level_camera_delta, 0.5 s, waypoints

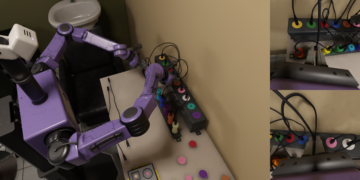R 149 858 772, 60 70 37, 53 0 -85, 11. L -14 882 917, 71 71 2, 3 0 -100, 10. Base. Camera 1006, -8 77 64, 99 10 0

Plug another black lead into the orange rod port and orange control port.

R492472500500500500489 L500500500500500500491 B500500500
